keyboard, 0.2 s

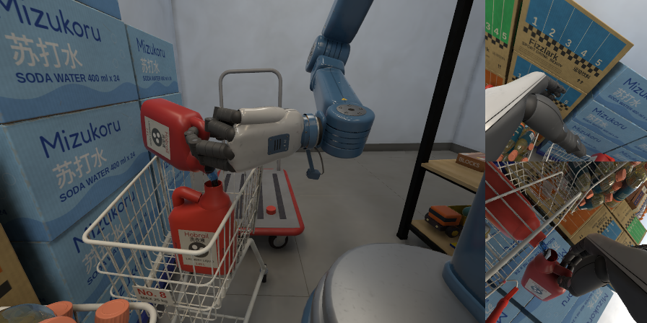R -85 106 448, -81 -12 58, -59 16 -79, 14, tips 22 51 176, 34 89 177, 9 84 178, -14 61 79, -31 60 72. L -167 -195 162, -36 44 82, 90 -5 43, 136, tips 21 15 175, 30 -148 177, 6 -149 178, -18 -150 173, -40 -147 146. Camera 810, -1 35 94, 100 3 0

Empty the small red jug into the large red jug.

R> d2 s1 i1 j1 x14 thumb -1 -1 1 middle 0 -1 0
